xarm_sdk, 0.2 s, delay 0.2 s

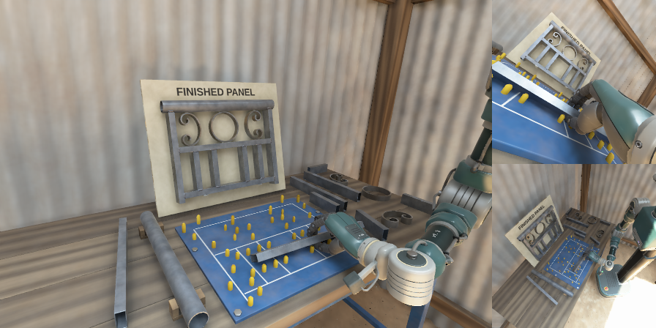R 411 -56 40, 59 -48 -64, 50 -40 76, 12, tips 15 29 124, 23 56 125, 6 56 125, -10 40 61, -21 40 56. Base. Camera 354 538 400, 37 -88 -30, -92 -39 3
arm.set_servo_cartesian([411.4, -55.8, 39.6, 130.1, 0.1, 50.9])
arm.set_gripper_position(107)
arm.move_thumb(14.7, 29.0, 124.1)
arm.move_index(23.2, 55.9, 124.9)
arm.move_middle(5.9, 56.0, 125.4)
arm.move_ring(-9.7, 40.2, 61.5)
arm.move_little(-20.7, 39.9, 55.5)
base.move(0.0, 0.0, 0.0)

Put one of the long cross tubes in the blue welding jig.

arm.set_servo_cartesian([416.6, -58.1, 73.4, 131.5, 0.0, 50.9])
arm.set_gripper_position(3)
arm.move_thumb(17.9, 54.9, 114.5)
arm.move_index(20.9, 44.0, 119.7)
arm.move_middle(5.1, 41.9, 118.5)
arm.move_ring(-9.7, 40.2, 58.6)
arm.move_little(-20.9, 40.5, 52.6)
